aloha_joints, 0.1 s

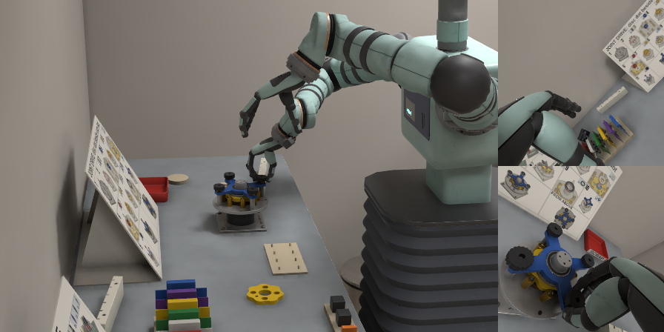R joints 35 67 -54 133 63 -113 136, 387 -276 115, -1 0 -100, 87 -50 0, 21, tips 13 22 104, 18 56 105, 3 56 105. L joints 100 88 -70 126 110 -92 91, 437 240 404, 0 0 -100, -100 0 0, 81, tips 13 10 103, 18 -89 104, 3 -90 105. Torso joints 305. Base. Camera 643 1691 859, -11 -93 -34, -99 11 0
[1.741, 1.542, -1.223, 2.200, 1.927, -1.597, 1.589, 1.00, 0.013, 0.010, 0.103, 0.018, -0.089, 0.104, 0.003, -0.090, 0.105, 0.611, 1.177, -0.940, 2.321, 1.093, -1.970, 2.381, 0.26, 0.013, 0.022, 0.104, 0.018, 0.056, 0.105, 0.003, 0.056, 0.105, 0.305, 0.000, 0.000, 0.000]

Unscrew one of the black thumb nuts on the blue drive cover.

[1.740, 1.541, -1.224, 2.200, 1.925, -1.597, 1.590, 1.00, 0.013, 0.010, 0.103, 0.018, -0.089, 0.104, 0.003, -0.090, 0.105, 0.582, 1.325, -0.956, 2.335, 0.900, -1.498, 1.909, 0.06, 0.016, 0.055, 0.089, 0.017, 0.032, 0.095, 0.004, 0.045, 0.100, 0.306, 0.000, 0.000, 0.000]
